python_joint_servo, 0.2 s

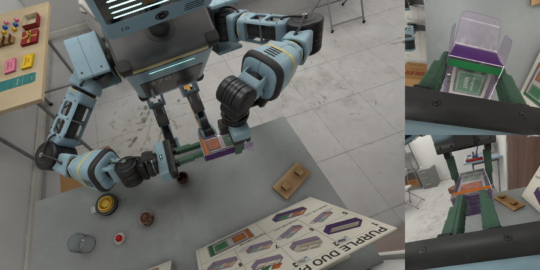R joints 87 48 -60 112 -38 29 -71, 495 -37 200, 10 100 1, 99 -10 4, 21. L joints 141 24 -94 95 -73 92 154, 507 80 186, 1 0 -100, 99 -11 1, 62. Torso joints 340. Camera 807 -90 785, -51 13 -85, 38 92 -9
right.servo_j([1.527, 0.837, -1.046, 1.962, -0.669, 0.514, -1.231])
right.gripper.move(0.021)
left.servo_j([2.455, 0.414, -1.642, 1.649, -1.273, 1.611, 2.692])
left.gripper.move(0.062)
torso.move(0.340)

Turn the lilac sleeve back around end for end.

right.servo_j([1.570, 0.865, -1.079, 1.972, -0.686, 0.521, -1.181])
left.servo_j([2.455, 0.414, -1.641, 1.650, -1.272, 1.610, 2.692])
left.gripper.move(0.054)
